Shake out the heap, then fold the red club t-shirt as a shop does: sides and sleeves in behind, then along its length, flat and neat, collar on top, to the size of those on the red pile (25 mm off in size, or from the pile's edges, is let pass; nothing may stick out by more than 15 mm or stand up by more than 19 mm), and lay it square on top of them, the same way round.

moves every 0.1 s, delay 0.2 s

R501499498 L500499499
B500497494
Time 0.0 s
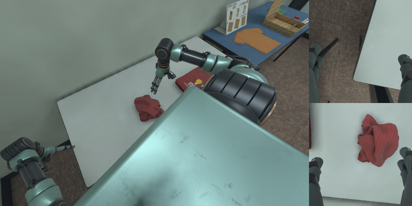C558 R513642373500600500432500427126t500425646i512574647m488574647e585585337 L371682276500600500568500573126t500575645i512426647m488426647e429618222 E452559

B499489479
B497478460
R504500502 L504498501 B495471447
B495468441
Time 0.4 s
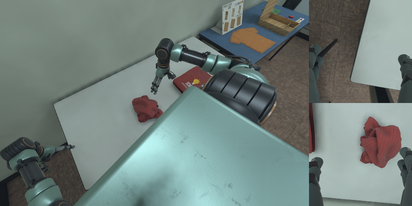C557 R514642373501600500432501427126t500425646i512574647m488574647e584585338 L371682277501600500568499573126t500575645i512426647m488426647e430618222 E452559

B496471447
B497478460
B498489479
hold
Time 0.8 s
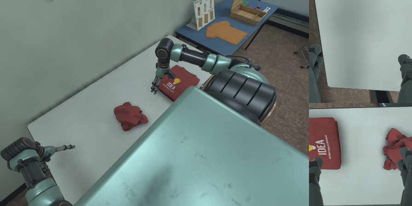C558 R513643372500600499432499427126t500425646i512574647m488574647e580585335 L370681275500600499568501573126t500575645i512426647m488426647e426618218 E452559

hold
hold
hold
hold
